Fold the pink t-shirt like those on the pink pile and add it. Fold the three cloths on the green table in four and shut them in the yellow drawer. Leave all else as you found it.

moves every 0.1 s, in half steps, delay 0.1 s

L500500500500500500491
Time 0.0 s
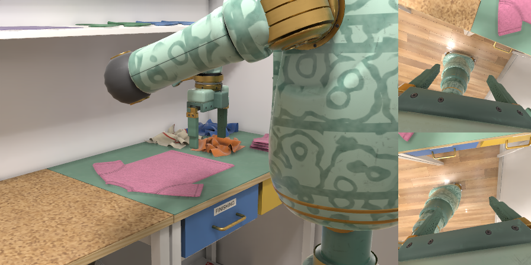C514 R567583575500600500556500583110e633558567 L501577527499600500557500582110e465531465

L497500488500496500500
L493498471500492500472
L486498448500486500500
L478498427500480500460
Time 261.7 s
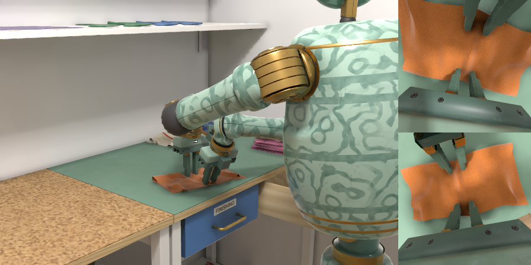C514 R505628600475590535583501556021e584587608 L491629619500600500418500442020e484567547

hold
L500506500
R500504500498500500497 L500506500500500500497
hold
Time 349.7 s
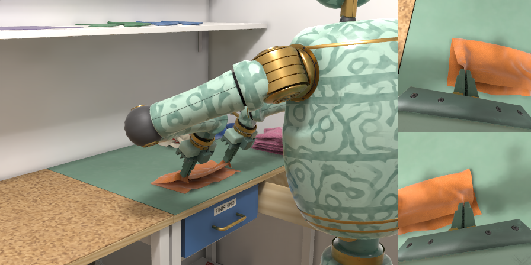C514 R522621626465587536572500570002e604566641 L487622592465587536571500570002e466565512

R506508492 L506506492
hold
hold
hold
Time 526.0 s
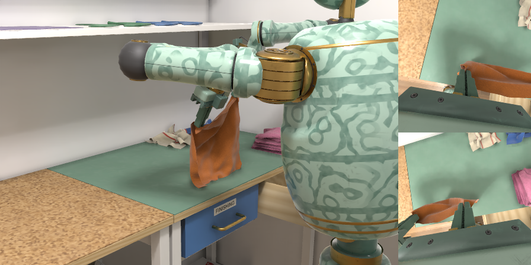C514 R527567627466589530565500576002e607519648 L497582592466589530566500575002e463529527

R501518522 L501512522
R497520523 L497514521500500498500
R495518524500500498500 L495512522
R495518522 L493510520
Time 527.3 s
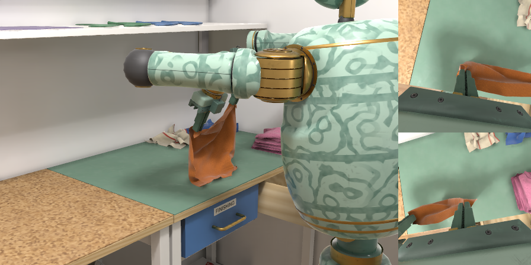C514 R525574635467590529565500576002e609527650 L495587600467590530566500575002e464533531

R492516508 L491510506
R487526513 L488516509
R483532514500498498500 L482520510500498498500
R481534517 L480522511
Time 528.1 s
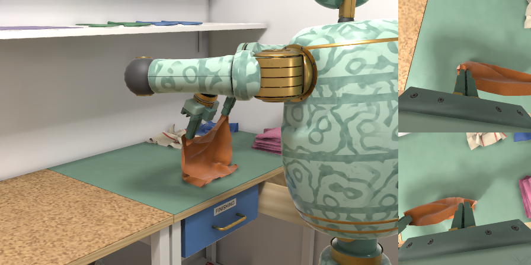C514 R518586642467591527564500577002e605536649 L488595605468591527564500577002e464540531

R477530516500498498500 L479522513498496499500
R477530516498498499500 L477520514
R477530518498498500500 L477520514500498500500
R476530518500498500500 L477518514500498500500
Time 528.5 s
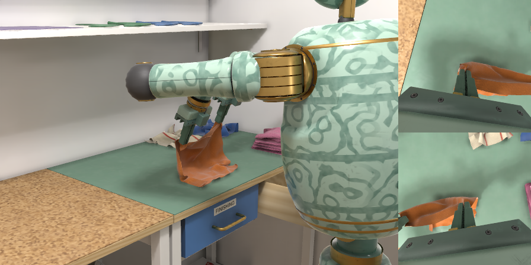C514 R513593645468591525563501578002e601541647 L483600608468591525562501578002e465543532

R474528519500498500500 L477516514500498500500
R473528517500498500500 L477518514
R473526517 L475518514500498500500
R473526517500498500500 L475516514
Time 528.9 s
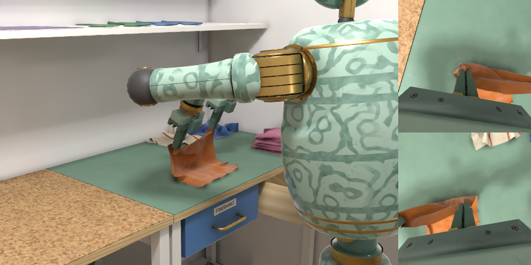C514 R507599650468592524561501579002e596545644 L478604611468591524561501579002e466546533

R473526517 L474516512502498500500
R471524517500498502500 L472516513
R469524518 L470514513500498500500
R469522518502498501500 L472514513
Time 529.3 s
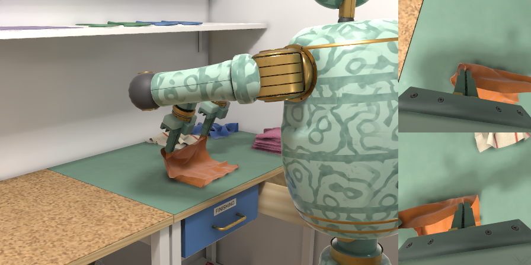C514 R501605654468592523560501580002e590549640 L472608614468592524560500580002e467548533

R469520518 L472512513500498502500
R467518516500498502500 L470510513502496501500
R467518516500496502500 L470508513502496501500
R473514515 L476504512
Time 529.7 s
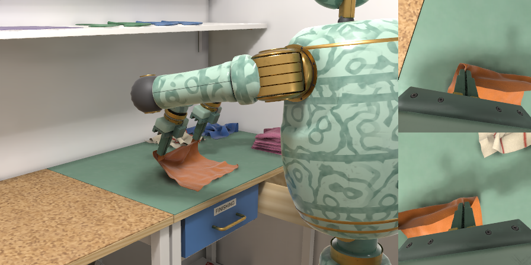C514 R493610658467591523559501581002e582552633 L465611618467591524558500581002e468550535

R480508509502498501500 L481502509501498504500
R489502505
hold
hold
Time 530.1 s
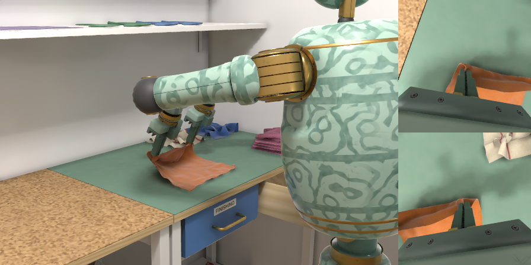C514 R490612660466591523558501582002e578552630 L462612619465591524557501582002e468550536

hold
hold
R507492494 L503494497
R512486491502502501500 L509488494502502500500
R520480489 L516482490
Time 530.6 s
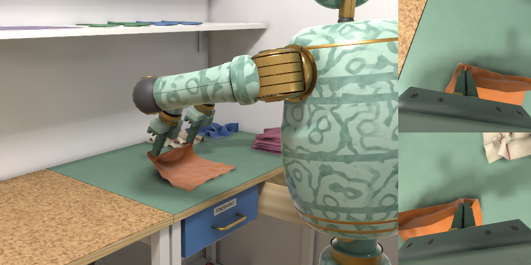C514 R490611659466591524558500582002e580552632 L462611619465591524557501582002e468550535

R527478483500504502500 L521480487500502502500
R530480480503504503500 L523482484500504502500
R532482480503504503500 L525484484502504501500
R532486478502504501500 L526488481502504501500
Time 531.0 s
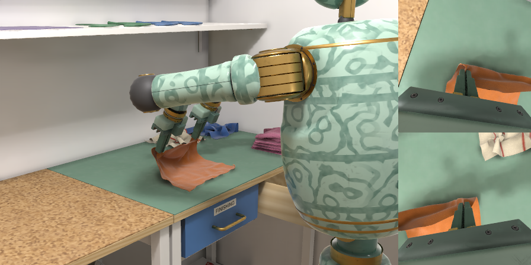C514 R496607655464589527560500580002e589551639 L467607616465590526560500580002e466548532

R532492478502504501500 L526494481502504501500
R532500478e529494520 L526500481502504501500
R532506478500500502500 L528506479501502504500
R530512478503500503500 L526512479501500504500
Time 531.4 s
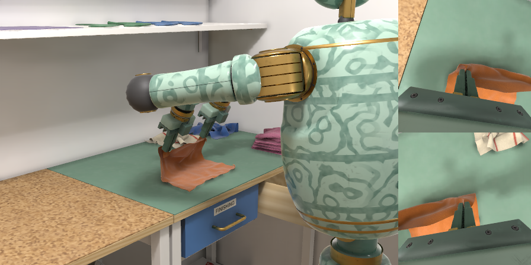C514 R503606651464589529562500579002e595550643 L473606612464589529562499579002e465549529

R528518479503500503500 L524516480503500503500
R524522480 L524520482
R524524480502500501500 L523522482500500502500
R524526480503500503500 L523524482501500504500
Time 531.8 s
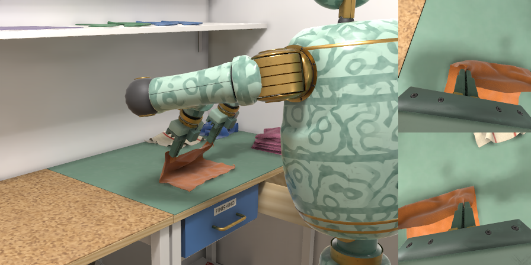C514 R509610646462587530562500579002e600553645 L478610608462588530562499579002e465551528

R524526480 L523524482
R522526480 L521526483
R522528480 L520528481
R521528483 L521528483
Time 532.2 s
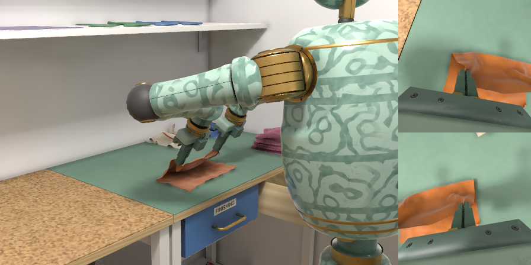C514 R514616642460586531562500579002e604557645 L482616604461587531562500579002e466555527

R521528483 L519528483
R515524486 L514524489
R510518489 L510518491502500500500
R507510494 L505510495
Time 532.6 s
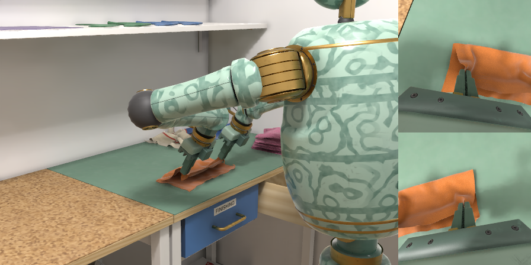C514 R517622639460586531562500579002e606560645 L486622601461587531562500578002e466558527

L501502498
hold
hold
R501504498 L503504495
R503510497 L506510492498500500500
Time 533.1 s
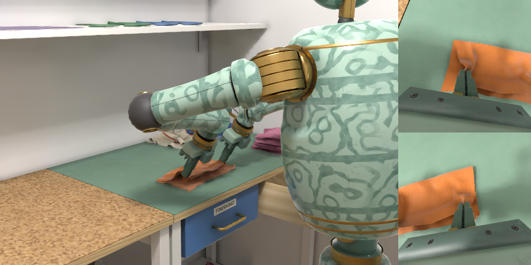C514 R518623638461587531562500579002e606560645 L486623601461587531562499579002e466559526

R503514497 L506514492
R505514497 L506514492
R505514495 L507514494e503502503
R505514495 L507512494
